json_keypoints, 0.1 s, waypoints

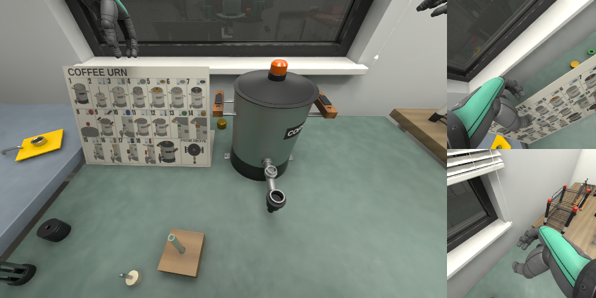R 623 -377 1135, 54 35 -77, 43 -90 -11, 35, tips 15 22 125, 24 71 126, 7 72 125, -10 40 66, -21 39 60. L 666 275 1044, -28 1 -96, -96 0 28, 44, tips 15 -17 124, 24 -76 125, 7 -76 125, -10 -40 66, -22 -39 59. Base. Head 2 30. Camera 210 3 1167, 69 3 -72, 3 -100 -1
{"right": {"points": [558.5, -418.7, 1227.1, 611.2, -352.2, 1137.9, 634.6, -401.3, 1131.9], "thumb": [14.7, 21.7, 124.7], "index": [24.0, 71.2, 125.5], "middle": [6.6, 71.6, 125.2], "ring": [-9.7, 40.1, 66.0], "little": [-21.1, 38.8, 59.5]}, "left": {"points": [699.4, 273.9, 1159.5, 635.4, 275.2, 1053.0, 697.4, 275.3, 1035.3], "thumb": [14.9, -16.7, 124.3], "index": [23.6, -76.0, 125.0], "middle": [6.5, -76.4, 125.0], "ring": [-9.7, -39.9, 65.7], "little": [-21.6, -39.0, 59.3]}, "base": [0.0, 0.0, 0.000], "head": [0.036, 0.531]}

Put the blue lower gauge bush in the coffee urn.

{"right": {"points": [558.5, -418.0, 1227.4, 611.1, -351.5, 1138.3, 634.5, -400.5, 1132.3], "thumb": [14.8, 21.8, 124.7], "index": [24.0, 71.4, 125.6], "middle": [6.5, 71.6, 125.1], "ring": [-9.5, 40.6, 65.6], "little": [-20.9, 38.8, 59.6]}, "left": {"points": [703.5, 273.2, 1150.1, 642.2, 274.1, 1042.8, 699.4, 274.5, 1026.6], "thumb": [14.9, -20.7, 124.3], "index": [23.6, -73.0, 125.0], "middle": [6.5, -73.4, 125.0], "ring": [-9.8, -39.8, 65.7], "little": [-21.4, -38.9, 59.3]}, "base": [-0.1, -0.1, -0.001]}
